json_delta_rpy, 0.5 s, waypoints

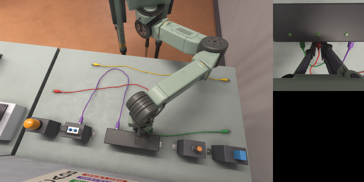R 720 -175 64, 9 -3 -100, -39 -92 0, 14. Base. Camera 793 -204 677, -37 8 -93, 24 97 -1

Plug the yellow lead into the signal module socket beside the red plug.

{"arm": {"position": {"x": -5.7, "y": 1.4, "z": 6.2}, "rotation": {"roll": 0.0, "pitch": 0.0, "yaw": -1.0}, "grip": 0.25}, "base": {"forward": -0.7, "left": 0.0, "turn_left": 0.0}}
